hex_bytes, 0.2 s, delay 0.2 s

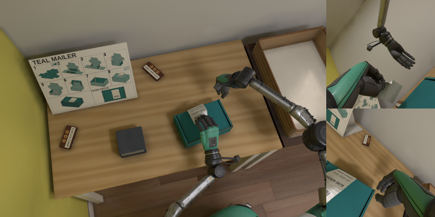R 257 1162 533, 3 96 -29, -36 28 89, 9, tips 15 35 124, 21 59 125, 4 59 125, -12 60 122, -27 62 109. L 174 1144 410, -28 42 86, -7 89 -46, 0, tips 15 -42 123, 20 -53 125, 4 -51 125, -13 -49 121, -28 -50 110. Base. Camera 2121, 0 93 37, 100 0 0

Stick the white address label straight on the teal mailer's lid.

800800800800800800E7A8008008008008008008008008008008008008008008008A08C48087A780D801FFF800800800800800800800800800800800800800800800800800800
